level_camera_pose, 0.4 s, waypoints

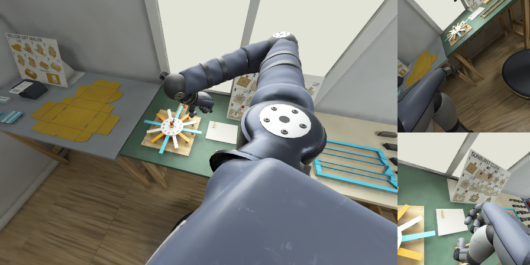R 5 467 427, -1 100 0, 77 0 63, 17, tips 17 24 106, 17 69 108, 7 44 75, -10 40 66, -22 39 59. L -424 467 -256, 0 100 0, -27 0 -96, 96, tips 15 29 113, 21 -122 113, 4 -123 115, -12 -123 111, -29 -118 91. Base. Head -54 55. Camera 699, 0 82 57, 100 0 0
R501617357499600500577500563017t500500500i500500500m500500500r500500500l500500500 L394617186500600500473500404096t500500500i500500500m500500500r500500500l500500500 B500500500 E500500

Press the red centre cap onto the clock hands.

done
